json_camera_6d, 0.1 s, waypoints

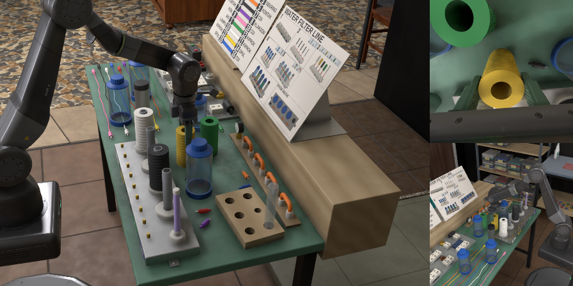R -90 -24 1559, -2 83 56, 30 54 -79, 58. Base. Camera 957, 2 -83 -56
{"arm": {"position": [-0.090, -0.024, 1.559], "rotation": [0.954, -0.149, 0.259, 0.298, 0.540, -0.787], "gripper": 0.058}, "base": [0.000, 0.000, 0.000]}

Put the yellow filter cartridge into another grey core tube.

{"arm": {"position": [-0.091, -0.037, 1.551], "rotation": [0.954, -0.149, 0.260, 0.298, 0.540, -0.787], "gripper": 0.053}, "base": [0.000, 0.000, 0.000]}
